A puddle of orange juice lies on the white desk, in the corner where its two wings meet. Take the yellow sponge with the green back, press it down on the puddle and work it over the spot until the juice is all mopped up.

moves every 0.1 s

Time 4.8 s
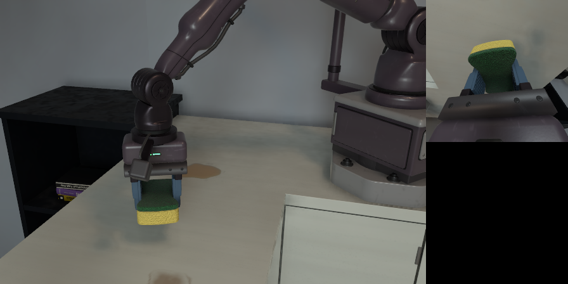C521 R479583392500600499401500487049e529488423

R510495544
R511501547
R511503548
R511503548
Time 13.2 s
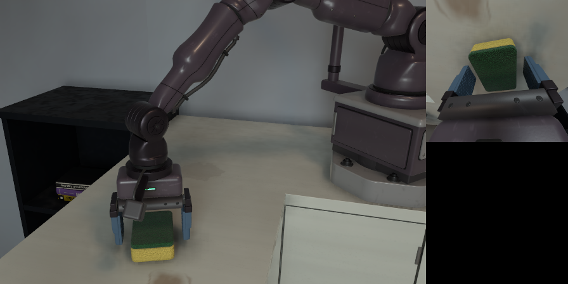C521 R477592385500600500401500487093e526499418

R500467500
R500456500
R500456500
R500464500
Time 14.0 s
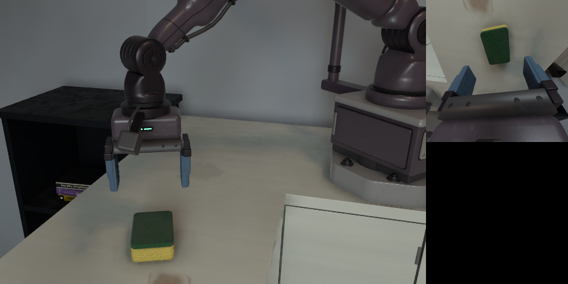C521 R477570385500600500401500487093e531484421

hold
hold
hold
hold
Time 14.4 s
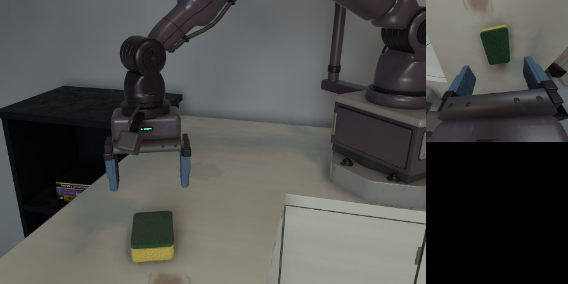C521 R477570385500600500401500487093e531484421

hold
hold
hold
hold
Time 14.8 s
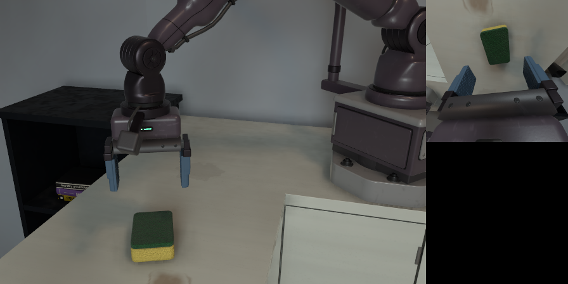C521 R477570385500600500401500487093e531484421

hold
hold
hold
hold
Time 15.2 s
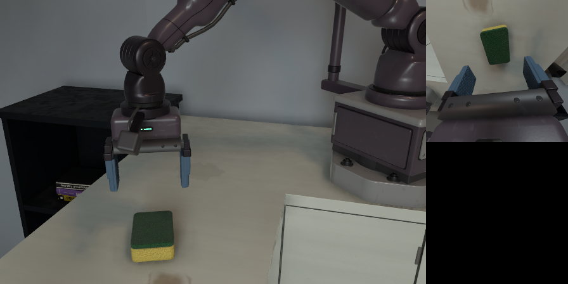C521 R477570385500600500401500487093e531484421

done
